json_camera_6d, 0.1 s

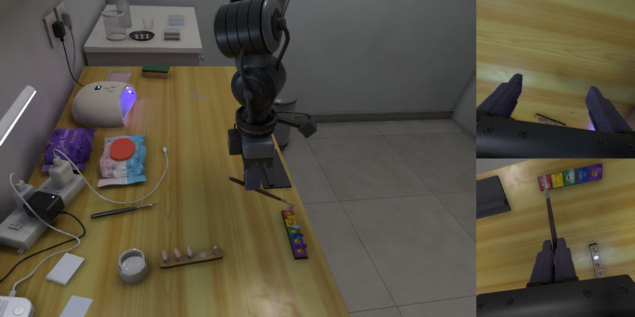R 26 43 624, -3 77 64, 12 63 -76, 7. L 41 300 311, -19 78 60, 16 63 -76, 94. Base. Camera 540, 7 -77 -63
{"right": {"position": [0.026, 0.043, 0.624], "rotation": [0.992, -0.056, 0.110, 0.121, 0.634, -0.764], "gripper": 0.007}, "left": {"position": [0.041, 0.300, 0.311], "rotation": [0.970, 0.047, 0.237, 0.155, 0.630, -0.761], "gripper": 0.094}, "base": [0.000, 0.000, 0.000]}

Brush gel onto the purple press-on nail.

{"right": {"position": [0.026, 0.062, 0.599], "rotation": [0.992, -0.056, 0.110, 0.121, 0.635, -0.763], "gripper": 0.008}, "left": {"position": [0.041, 0.300, 0.310], "rotation": [0.970, 0.048, 0.237, 0.156, 0.629, -0.762], "gripper": 0.094}, "base": [0.000, 0.000, 0.000]}
